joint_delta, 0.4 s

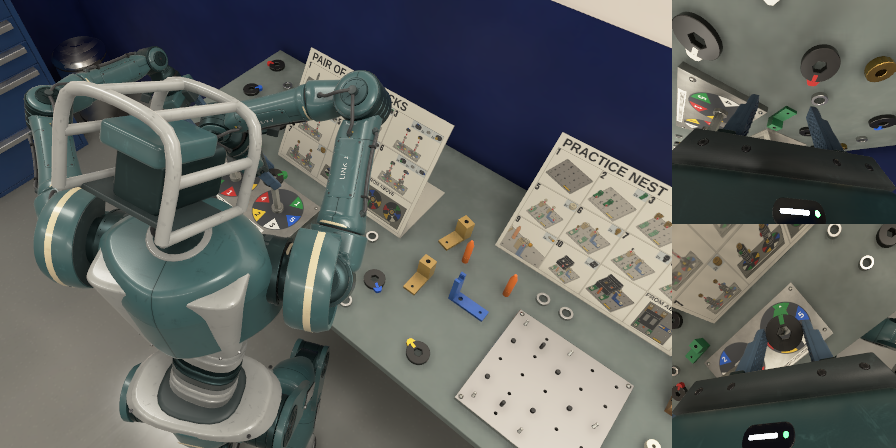R joints 121 5 -107 109 -74 92 155, 364 -30 154, 22 -37 -90, -86 -52 0, 49. L joints 100 38 -117 62 134 -69 101, 583 234 65, -1 -44 -90, 100 -2 0, 67. Torso joints 329. Base. Camera -376 -334 1038, 58 12 -81, 20 -98 0

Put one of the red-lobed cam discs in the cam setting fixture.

R500500500500500501500490 L477483505409504521573500 B500500500
